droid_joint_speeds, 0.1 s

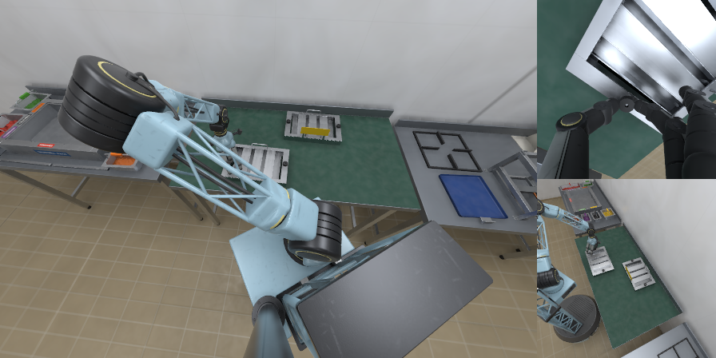R joints -51 50 -53 115 58 47 140, 641 102 63, 0 0 -100, -100 -3 0, 22, tips 0 -24 176, 30 94 176, 0 22 178, -30 94 176. Torso joints 551. Base. Camera 1 173 837, 46 -23 -86, -44 -90 0

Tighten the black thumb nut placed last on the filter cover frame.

[0.03, -0.08, 0.05, 0.00, -0.11, -0.04, -0.53, 0.85, 0.000, 0.000, 0.000, 0.000, 0.000, 0.000, 0.000, 0.000, 0.000, 0.000, 0.000, 0.000, 0.001, 0.000, 0.000, 0.00]
